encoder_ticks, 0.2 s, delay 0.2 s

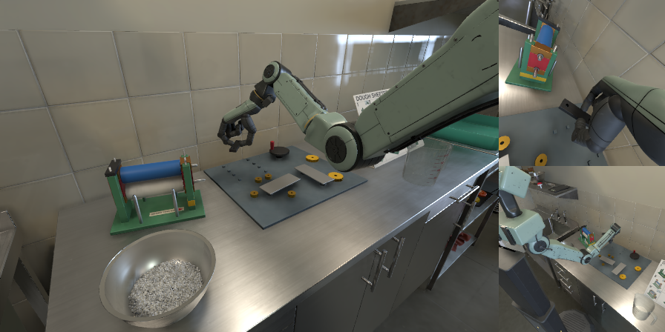R joints 28 37 77 30 -89 -46, 721 -208 138, 2 2 -100, 91 42 3, 8, tips 22 36 129, 24 73 131, 8 54 76, -13 51 67. Torso joints 750. Base. Camera 209 378 448, 55 -71 -45, -79 -61 -2
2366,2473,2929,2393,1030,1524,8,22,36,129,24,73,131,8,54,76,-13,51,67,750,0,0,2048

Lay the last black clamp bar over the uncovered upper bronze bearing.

2273,2509,2938,2427,960,1494,0,23,38,127,25,66,128,8,54,76,-13,51,68,750,0,0,2048
